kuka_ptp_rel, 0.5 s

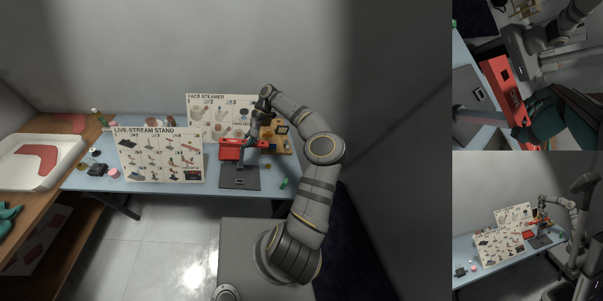R joints 31 56 62 66 -8 106 -159, 462 96 1043, 2 47 -88, -100 6 1, 27, tips 13 17 104, 20 57 105, 6 57 105. Torso joints 577. Base. Head 2 52. Camera 15 162 1543, 62 2 -78, 4 -100 0

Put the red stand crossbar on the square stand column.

PTP_REL {A1 0.06, A2 0.24, A3 -0.14, A4 0.57, A5 -0.41, A6 -0.69, A7 -0.49}
GRIP(12.5)
